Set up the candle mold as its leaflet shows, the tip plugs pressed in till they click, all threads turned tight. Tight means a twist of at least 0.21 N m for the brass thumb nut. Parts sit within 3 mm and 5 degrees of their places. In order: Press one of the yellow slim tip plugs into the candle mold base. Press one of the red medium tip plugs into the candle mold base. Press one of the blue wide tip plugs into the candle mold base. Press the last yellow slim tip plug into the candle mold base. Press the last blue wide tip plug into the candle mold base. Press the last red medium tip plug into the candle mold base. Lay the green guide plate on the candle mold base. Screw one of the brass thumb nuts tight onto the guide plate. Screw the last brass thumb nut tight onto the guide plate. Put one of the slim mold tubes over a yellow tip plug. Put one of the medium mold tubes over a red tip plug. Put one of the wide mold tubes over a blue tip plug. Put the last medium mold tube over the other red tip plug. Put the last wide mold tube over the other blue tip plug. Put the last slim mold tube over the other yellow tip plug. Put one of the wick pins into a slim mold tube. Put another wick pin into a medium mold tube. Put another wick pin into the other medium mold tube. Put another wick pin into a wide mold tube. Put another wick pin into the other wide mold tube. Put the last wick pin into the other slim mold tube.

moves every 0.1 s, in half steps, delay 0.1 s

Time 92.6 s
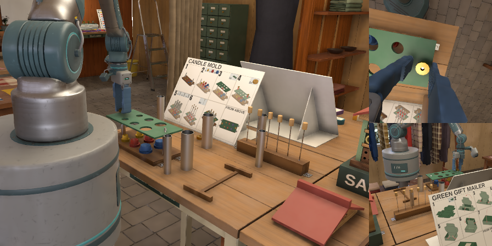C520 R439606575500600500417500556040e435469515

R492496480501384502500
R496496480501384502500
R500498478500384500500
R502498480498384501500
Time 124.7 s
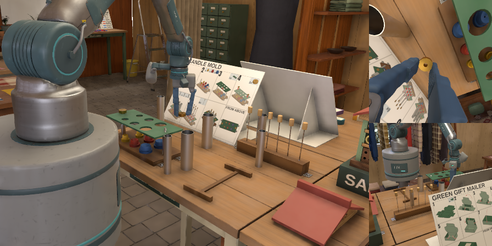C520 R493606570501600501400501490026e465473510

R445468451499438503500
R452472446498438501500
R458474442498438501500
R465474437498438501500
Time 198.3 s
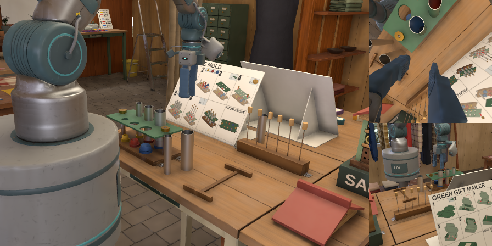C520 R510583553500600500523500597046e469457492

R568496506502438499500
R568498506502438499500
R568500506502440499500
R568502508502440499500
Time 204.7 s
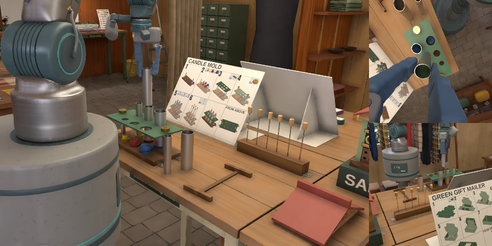C520 R461568547501600500400501502031e442440479

R453556491
R474554494
R488540496
R497522497
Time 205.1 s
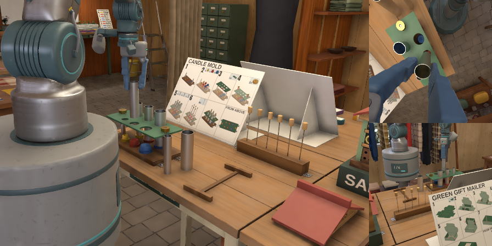C520 R454580546500600500400500502031e441443485

hold
hold
hold
R498502496
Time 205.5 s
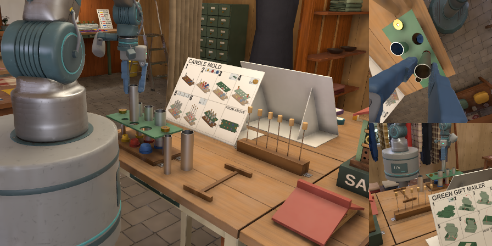C520 R454580546500600500400500502031e441444486

R500506496
R500506496
R498504496
R498502496
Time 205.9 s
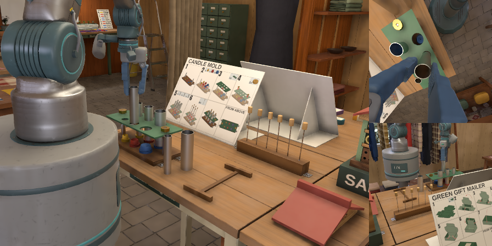C520 R454582546500600500400500502031e441444487

R499502498
R499504498
R499506498
hold
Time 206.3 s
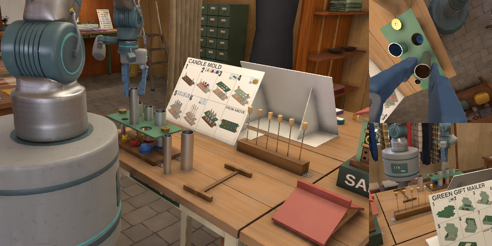C520 R454584546500600500400500502031e442445488

hold
hold
R498510496
R499526498
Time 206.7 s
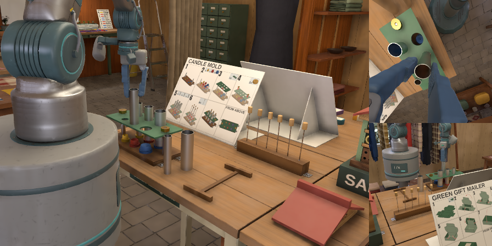C520 R454585546500600500400500502031e442446488

R499538498
R499542498
R498542496
R498538496
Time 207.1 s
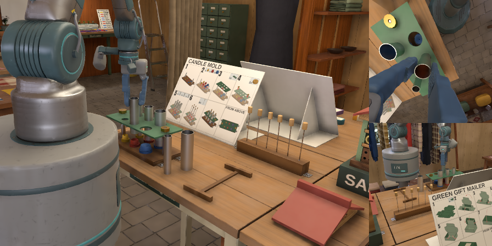C520 R455594546500600500400500502031e443450495

R498530496
R498522496
R499516498
R499514498
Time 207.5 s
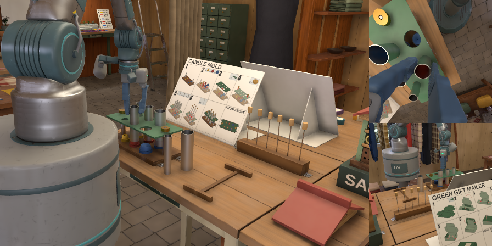C520 R454600546499600500400499502031e444454499

R499512498
R499508498501500497500
hold
R499500498
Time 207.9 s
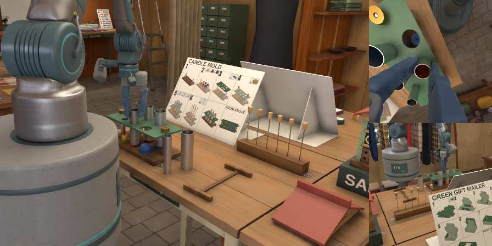C520 R454602546500600500400500502031e444455500

hold
hold
R499498498
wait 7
R499498498500500500522
hold
hold
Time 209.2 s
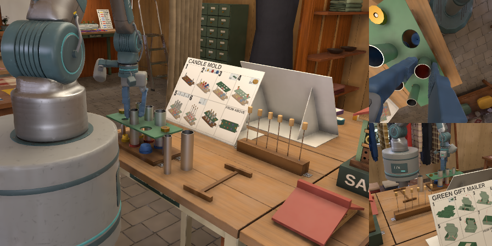C520 R454602546500600500400500502032e444455500

hold
R498494496
R497482497
R497466497
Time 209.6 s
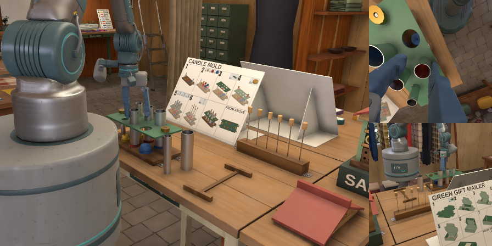C520 R454602546500600500400500502053e444454499

R498446496
R502434495
R515434485
R530444472
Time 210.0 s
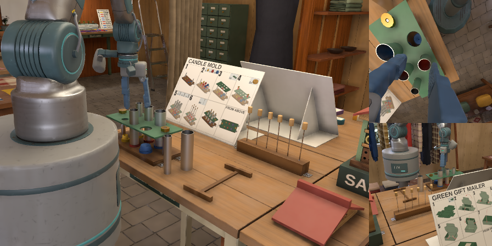C520 R455590546500600500400500502053e443447490

R553460456
R571474442
R581488434
R582498431
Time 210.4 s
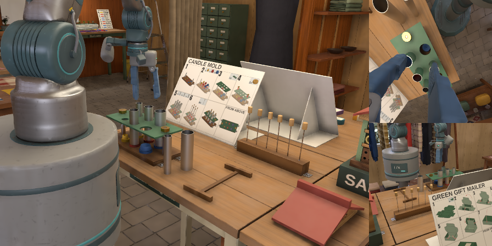C520 R470583534500600500400500502053e449442480

R584506430
R584514430
R582524431
R576532438
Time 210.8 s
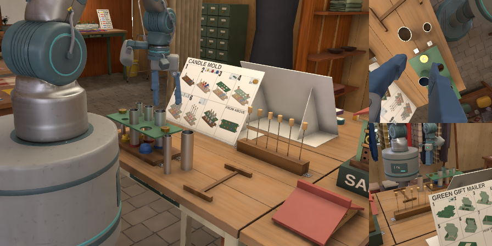C520 R486585522499600500400499502053e458443476

R561542449
R543548463499500498500
R523544477
R509530490
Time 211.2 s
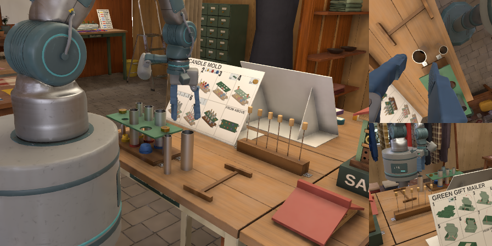C520 R498595512499600500400499502053e468448478

R500514496
hold
hold
hold
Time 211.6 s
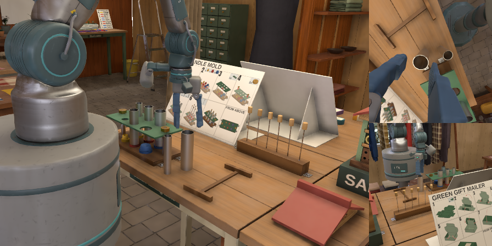C520 R499598512500600500400500502053e469449479

R501510497
R503522497
R504532498
R504534498
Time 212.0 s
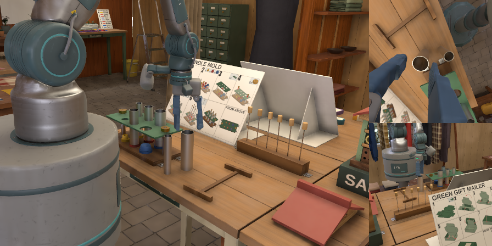C520 R499601512500600500400500502053e472452481

R501530497
R501522497
R501512497
R502506499
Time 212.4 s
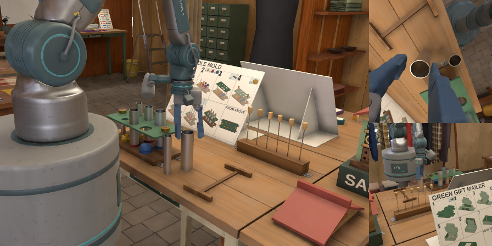C520 R500608512500600500400500502053e475455484

hold
hold
hold
R498498496500500500460
R498498496500500500460
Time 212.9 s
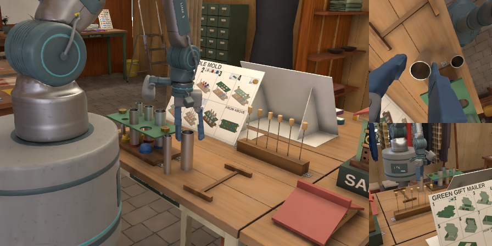C520 R500608512500600500400500502053e476456485

R498498496500500500460
R499496498500500500460
R499496498500500500490
R499498498500500500490
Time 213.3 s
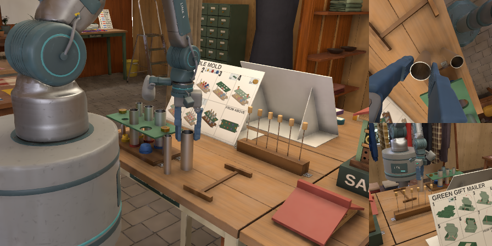C520 R500608512500600500400500502039e476456485

R499492498502500499490
R499478498
R498460496500500500500
R497442497
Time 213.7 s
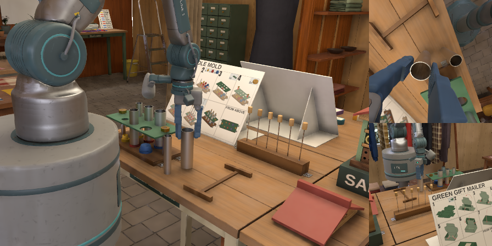C520 R500603512500600500400500502038e474453482

R494424500
R487410505
R473408513
R460414523
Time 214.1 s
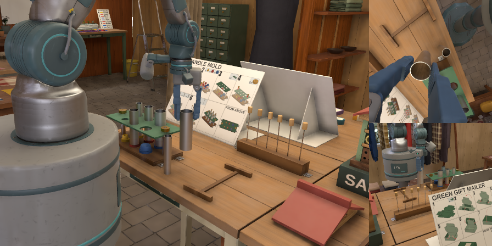C520 R497586513500600500400500502038e463443473

R445426534
R433442543
R425458549
R422470552
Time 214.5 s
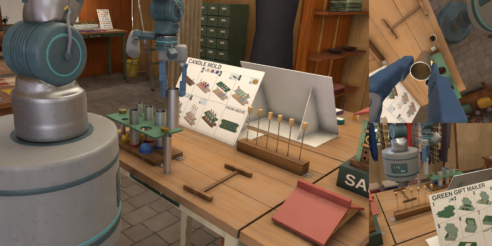C520 R484574522501600500400501502038e451438469

R421484550
R426498546
R439514536
R457530527
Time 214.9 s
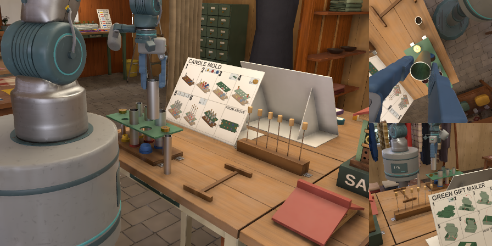C520 R468573532500600499400501502039e445438473

R474536515
R487530505
R495520498
hold
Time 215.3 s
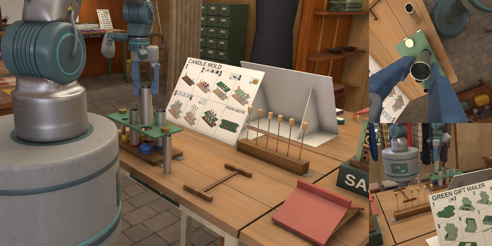C520 R465580535500600500400500502038e445441479

hold
hold
R498502496
R498508494
R498508494
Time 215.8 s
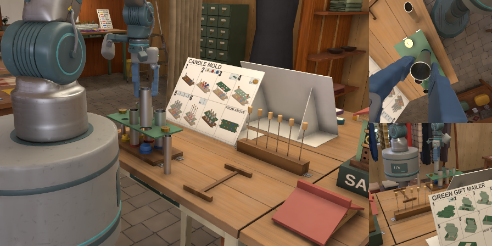C520 R465581534500600500400500502038e446441480

R498504494
R498502496
R498502496
R499504498
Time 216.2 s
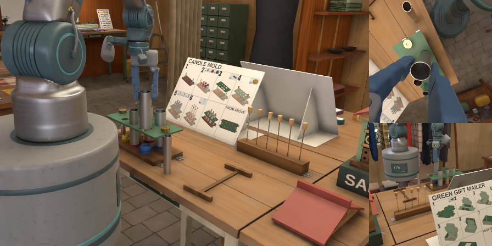C520 R465583534500600500400500502038e446442480

R499506498
R499504498
hold
hold
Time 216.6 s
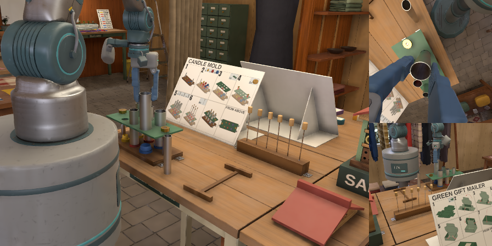C520 R465584534500600500400500502038e446442481

R498510496
R498524496
R499536498
R499542498
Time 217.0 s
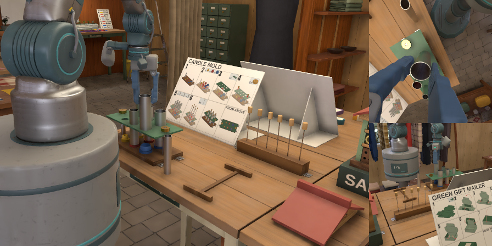C520 R465588534500600500400500502038e448445485

R498542496
R498538496
R498530496
R499522498
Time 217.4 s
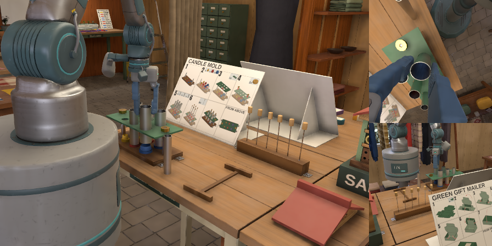C520 R465597534500600500400500502038e450449492

R499516498
R499514498
R499512498
R499508498
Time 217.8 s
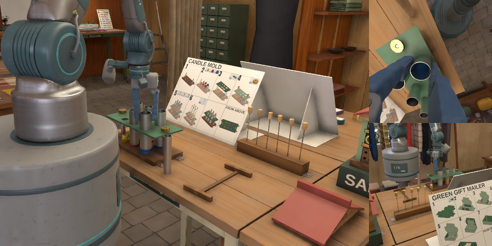C520 R465601534500600500400500502038e451452494

hold
hold
R499498498
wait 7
R499498498500500500510
R499498498500500500507
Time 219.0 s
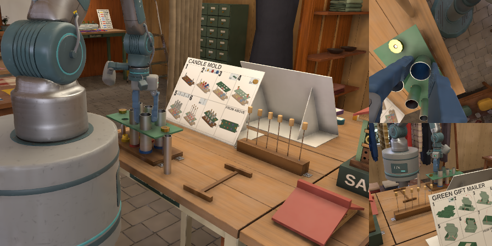C520 R465602534500600500400500502038e451452495

hold
hold
R498494496
R497484497
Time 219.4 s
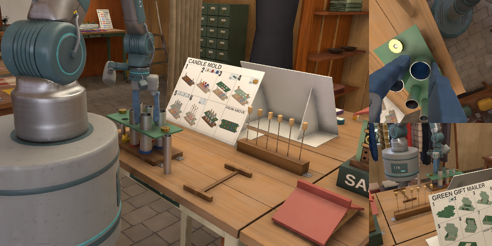C520 R465602534500600500400500502046e451452495

R497470497
R497452497
R500438494
R506438484
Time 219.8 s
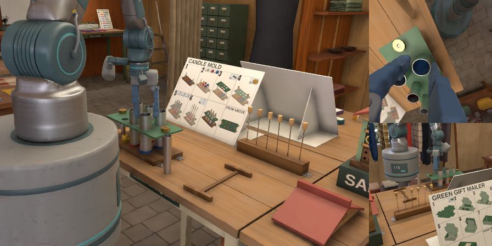C520 R464593534500600500400500502046e449446488

R516450472
R532464452
R543478432
R551490420
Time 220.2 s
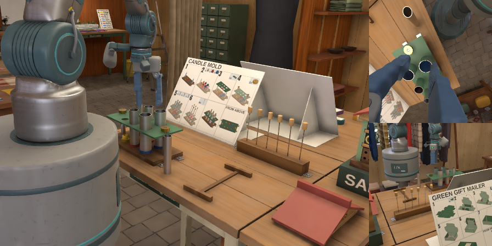C520 R470585526499600500400499502046e450441477

R553502415499500498500
R552516418
R546530424
R535542444
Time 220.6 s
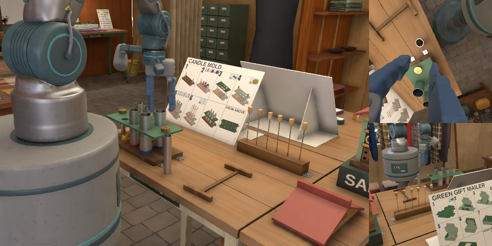C520 R481587509500600501400500502046e456440471

R521548463
R509542481
R502528490
R500512496
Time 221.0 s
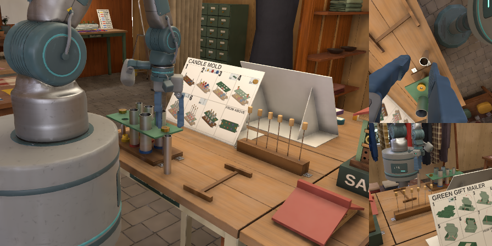C520 R486597503500600500400500502046e463444475

hold
hold
R501508497
R502522499
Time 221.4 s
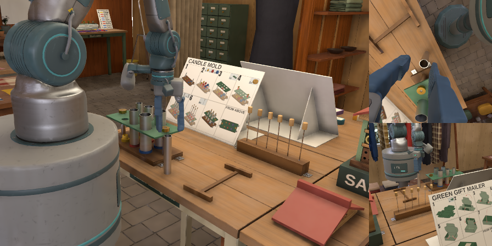C520 R486598503500600500400500502046e464445476

R502532499
R502534499
R501530497
R501522497
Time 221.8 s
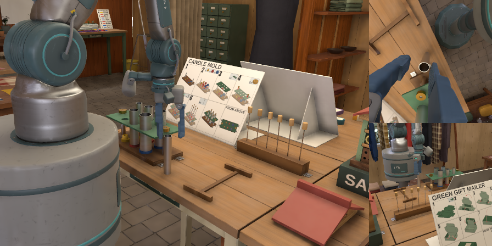C520 R487605503500600499400500502046e469450482

R501514497
R501506497
hold
hold
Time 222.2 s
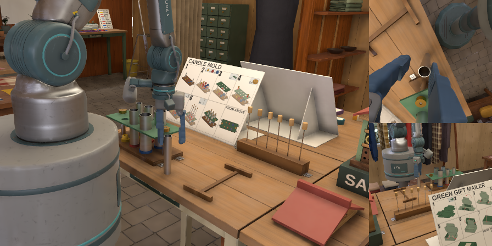C520 R487608503500600500400500502046e471452483

R499498498500500500460
R499498498500500500460
R499498498500500500460
R498498496502500499460
R498498496502500499476
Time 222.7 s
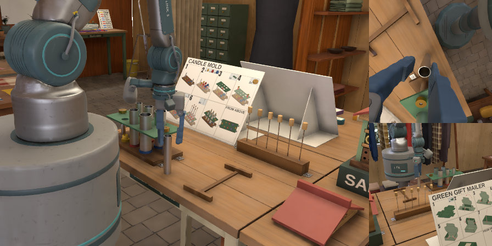C520 R487608503500600500400500502023e471452483

hold
R499494498
R499482498
R497466499
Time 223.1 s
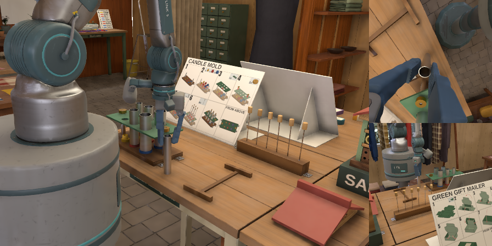C520 R487608503500600500400500502023e470451482

R496444500
R495426504
R488410514
R480402524
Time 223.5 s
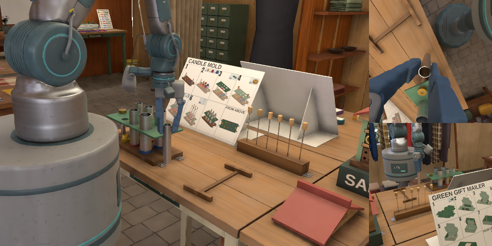C520 R486595504501600500400501502023e460442472

R470404536
R462412548
R454424560
R447438570
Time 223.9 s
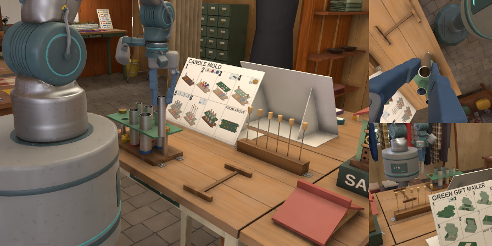C520 R479575513501600500400501502023e447435463

R441452577
R437464583
R433474584
R434482586
